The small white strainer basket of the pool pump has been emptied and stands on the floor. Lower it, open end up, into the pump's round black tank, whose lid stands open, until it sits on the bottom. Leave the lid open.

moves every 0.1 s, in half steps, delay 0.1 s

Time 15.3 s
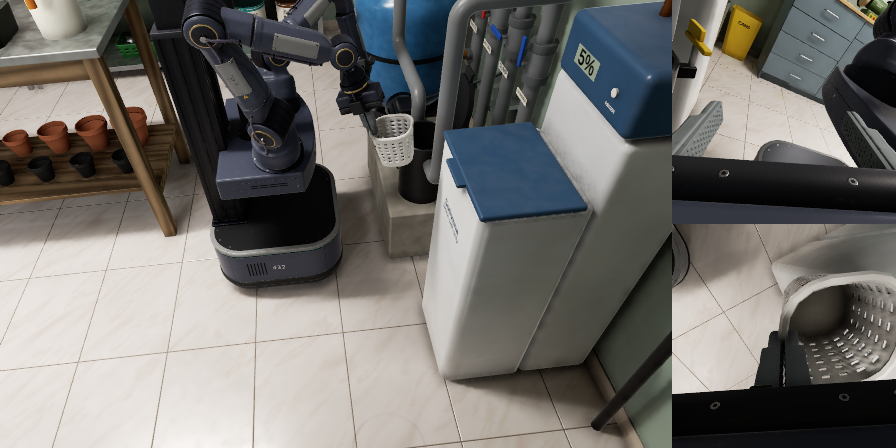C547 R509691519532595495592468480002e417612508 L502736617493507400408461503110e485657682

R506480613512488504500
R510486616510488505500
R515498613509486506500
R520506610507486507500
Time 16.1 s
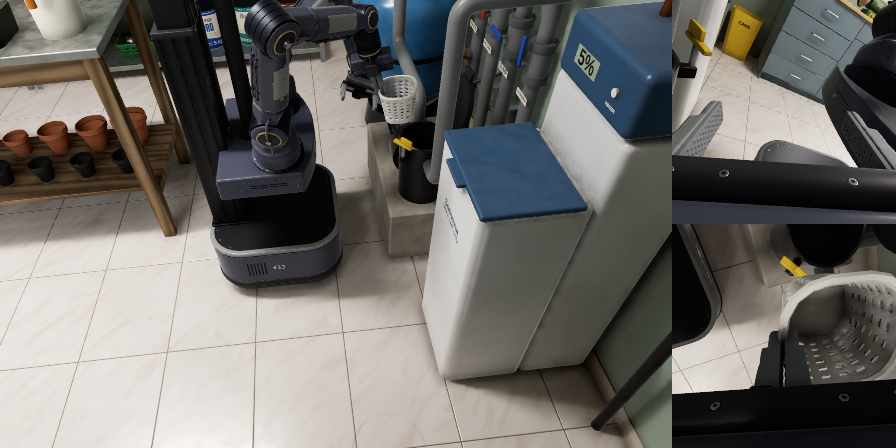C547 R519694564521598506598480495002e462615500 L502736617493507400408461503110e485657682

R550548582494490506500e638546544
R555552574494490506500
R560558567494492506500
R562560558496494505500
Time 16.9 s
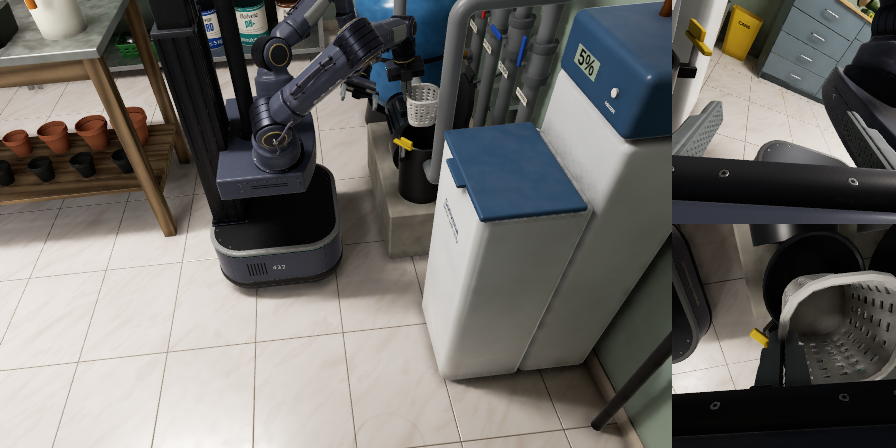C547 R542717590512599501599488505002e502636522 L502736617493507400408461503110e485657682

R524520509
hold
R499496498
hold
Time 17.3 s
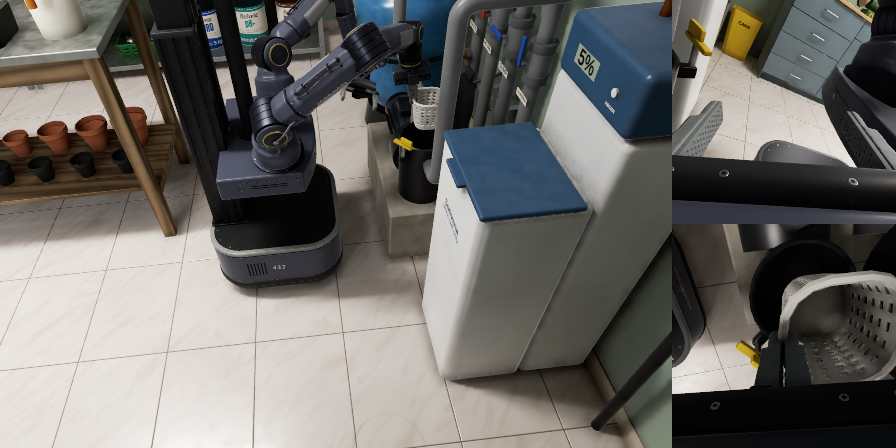C547 R546720591512599501599488505002e504638524 L502736617493507400408461503110e485657682

hold
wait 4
R498524497
R498552497500502500500
R500572496
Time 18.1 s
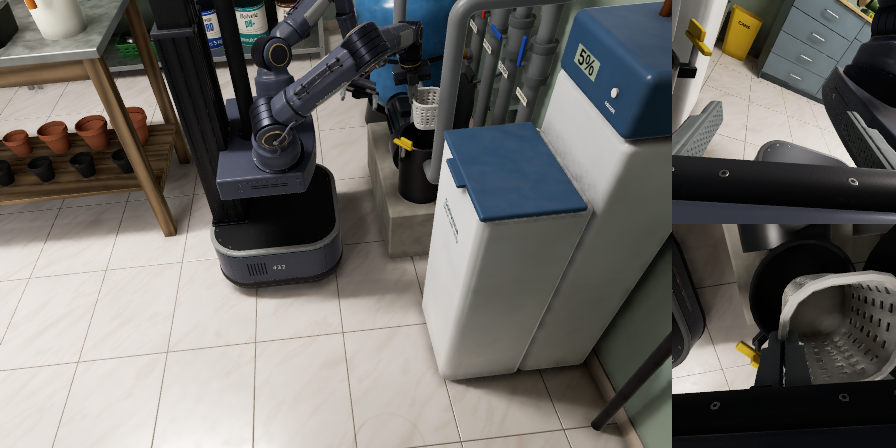C547 R545722591512599501599488505002e504639524 L502736617493507400408461503110e485657682

R499576498
R499578498
R499578498
R499576498
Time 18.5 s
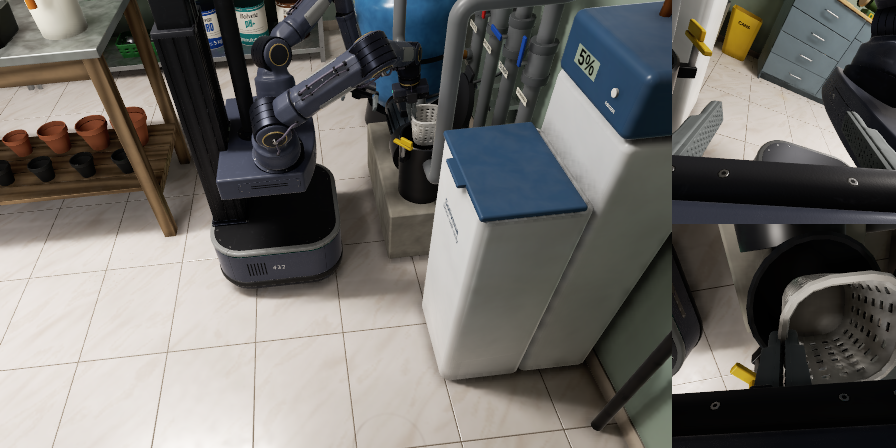C547 R546740590512599500599488504002e511647527 L502736617493507400408461503110e485657682

R499572498
R499568498
R500562500
R500554500
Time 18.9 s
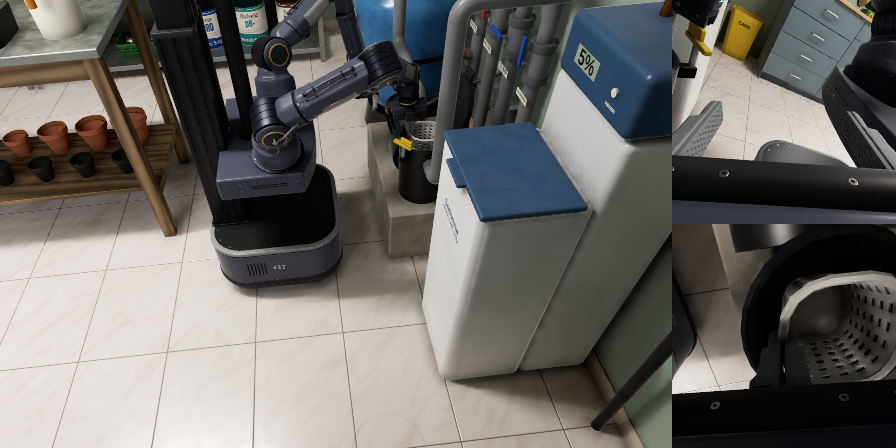C547 R546756590512599500599488504002e515655530 L502736617493507400408461503110e485657682

R499550498
R499542498
R500534500
R497528499
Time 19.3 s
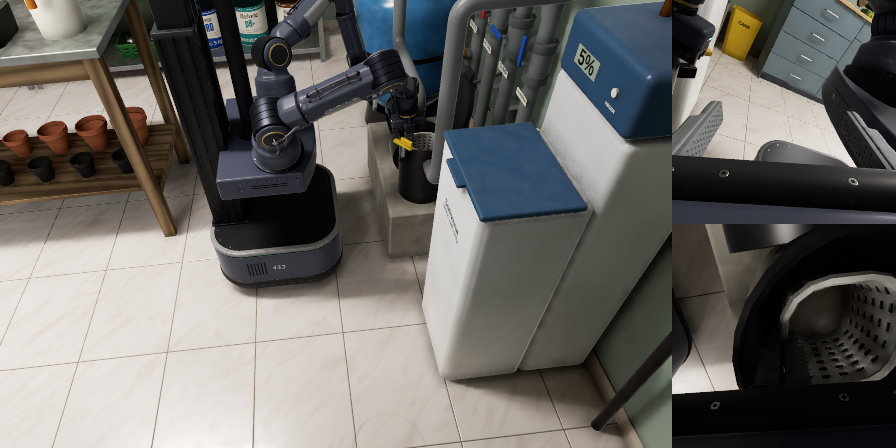C547 R546767590512599501599488504002e517661532 L502736617493507400408461503110e485657682

R499522498
R499512498
hold
hold
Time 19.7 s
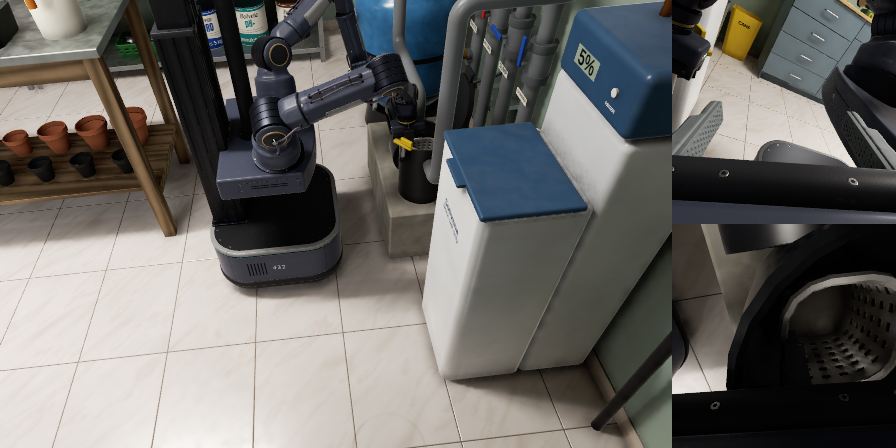C547 R546771590512599500599488504002e518662533 L502736617493507400408461503110e485657682

R497502499500500500511
hold
hold
hold
hold
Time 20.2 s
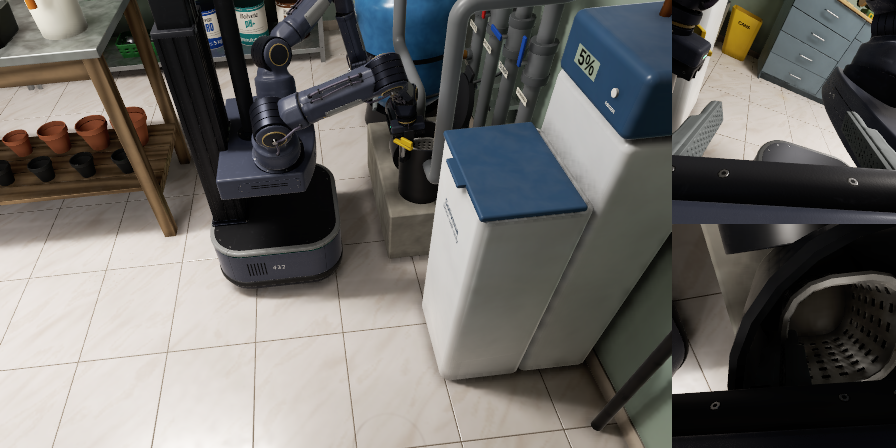C547 R546771590512599500599488504006e518662533 L502736617493507400408461503110e485657682

R497500499
R497492499499500503500
R494476499501500509500
R496454500501500509500
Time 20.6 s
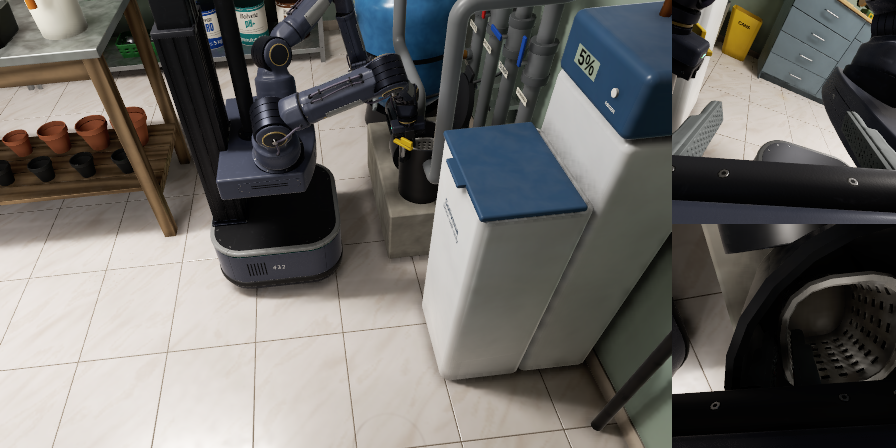C547 R546770590510600500599490504013e518662532 L502736617493507400408461503110e485657682

R499438498
R497426499502500499500
R494416499502500496500
R491410496506500491540
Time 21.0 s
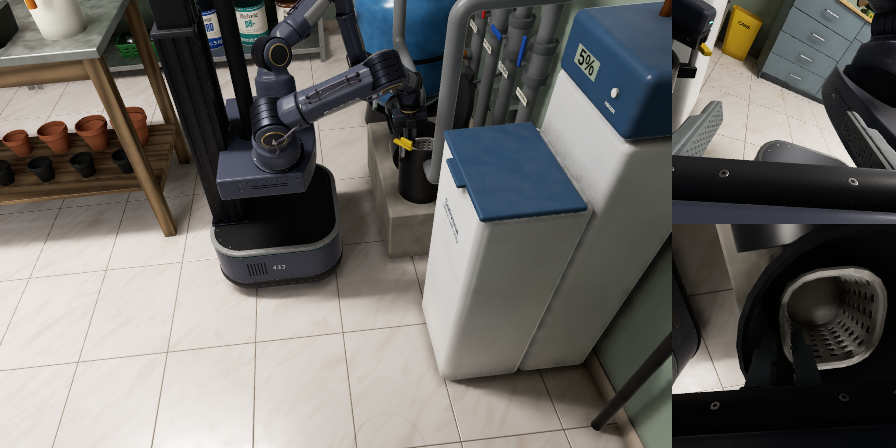C547 R545758590507600501600493504013e516657529 L502736617493507400408461503110e485657682

R485408498512500485540
R475416494515500482540
R467422492517498478540
R460432489517498478540e438430461
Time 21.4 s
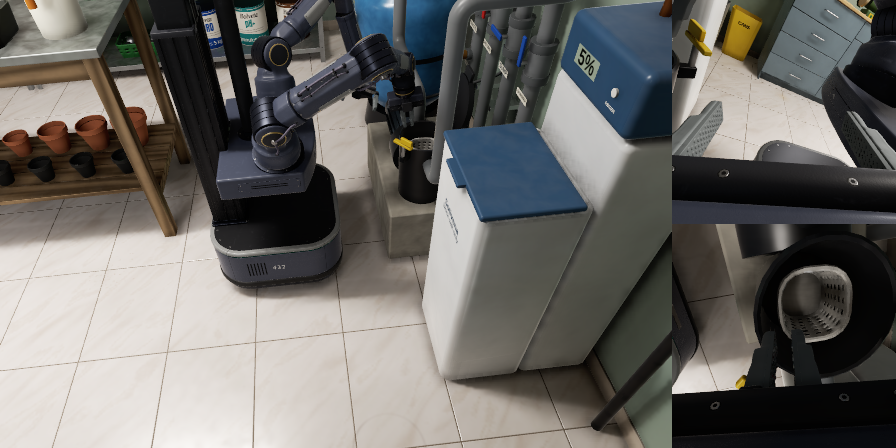C547 R541737590520598510598480503017e504638519 L502736617493507400408461503110e485657682

R456446490516498483540e441440468
R453456489512498488532
R458466488507500493500
R468478489
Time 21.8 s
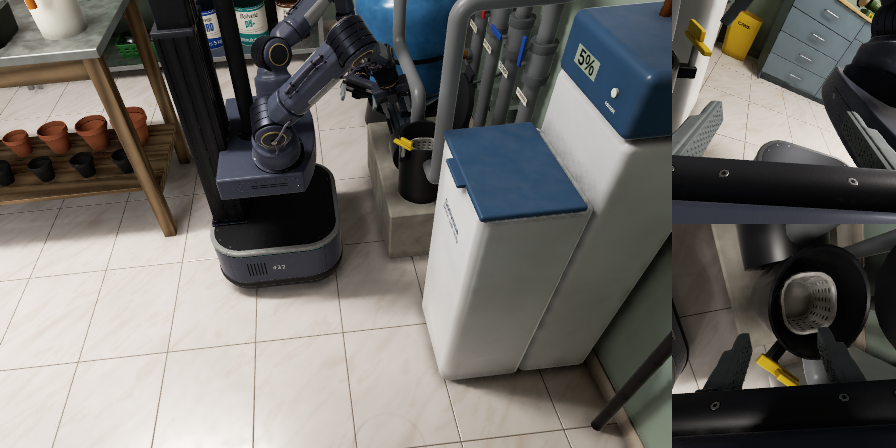C547 R532726587531593519595468502071e492627513 L502736617493507400408461503110e485657682

R485490495
R496498498500500500500
hold
hold
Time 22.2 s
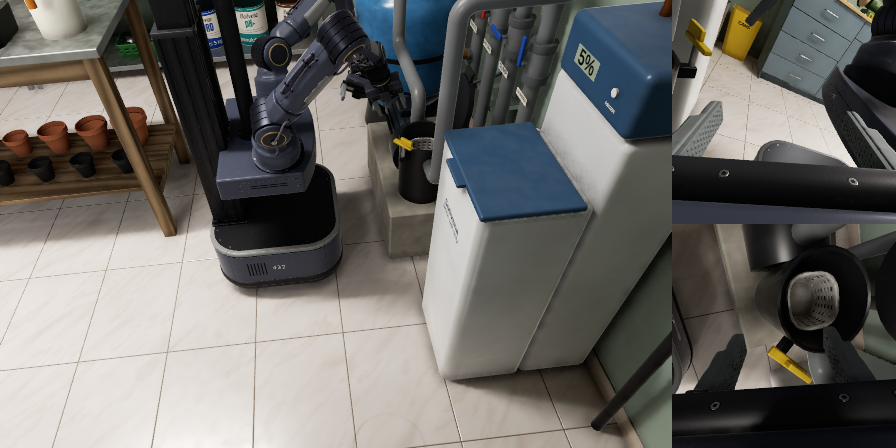C547 R529724587532593520594467501071e490626513 L502736617493507400408461503110e485657682

hold
hold
hold
hold
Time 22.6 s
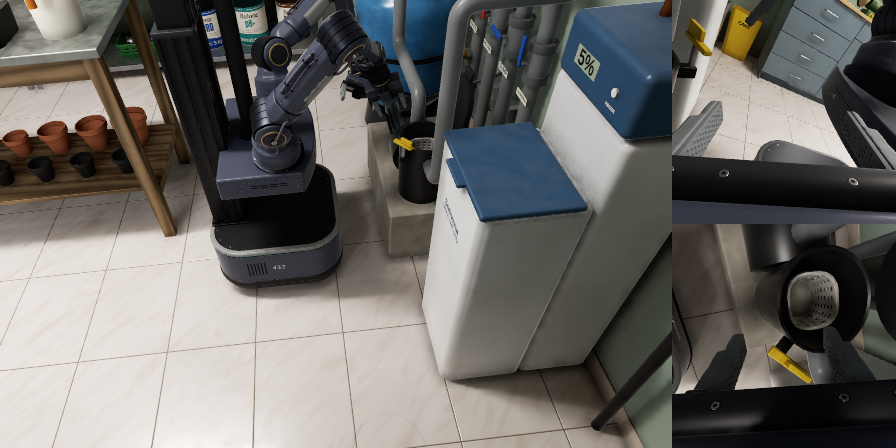C547 R529724586532593520594467501071e490626513 L502736617493507400408461503110e485657682

hold
hold
hold
hold
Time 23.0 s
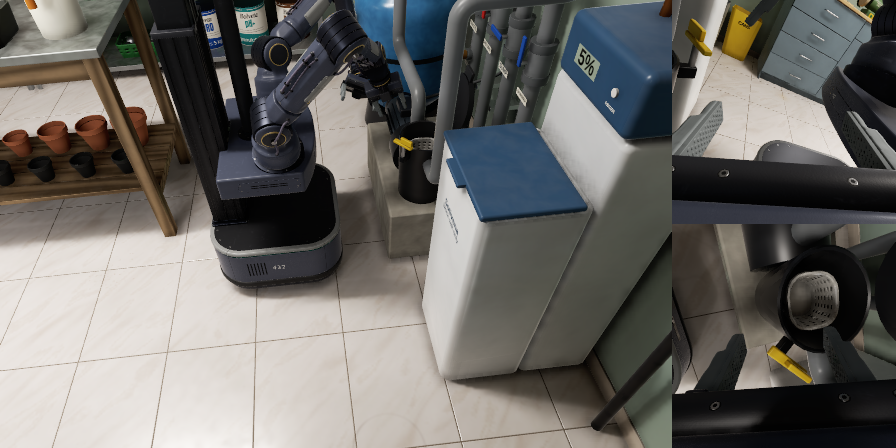C547 R529724586532593520594467501071e490626513 L502736617493507400408461503110e485657682

done
